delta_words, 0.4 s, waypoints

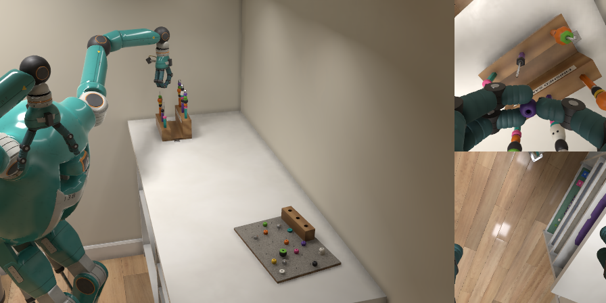R -468 606 1243, -1 100 0, 72 0 69, 126, tips 0 -75 146, 12 74 147, -12 74 147. L -280 756 2270, 1 100 -2, 40 1 92, 4, tips 0 13 129, 12 -6 131, -12 -11 131. Base. Camera 1772, 0 43 90, 100 0 0

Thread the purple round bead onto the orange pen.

R right 0 tipaway 0 L left 27 down 24 away 41 tipaway 0 close 4t500498499i500500499m500503499 B500500500
